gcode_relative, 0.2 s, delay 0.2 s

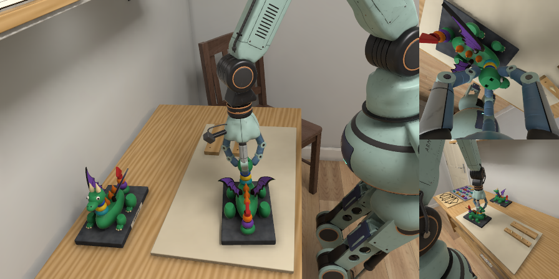R 344 215 137, -5 2 -100, 15 -99 -3, 36, tips 0 -26 146, 23 14 146, -23 13 146. Base. Camera 243 934 684, 22 -81 -54, -98 -20 -8

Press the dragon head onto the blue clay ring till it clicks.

G91 G1 X0.0 Y0.0 Z0.0 A0.0 B0.0 C0.0 S46.1
M100 (thumb) 0.0 -1.5 0.2
M100 (index) 2.3 1.2 0.2
M100 (middle) -1.2 1.1 0.2
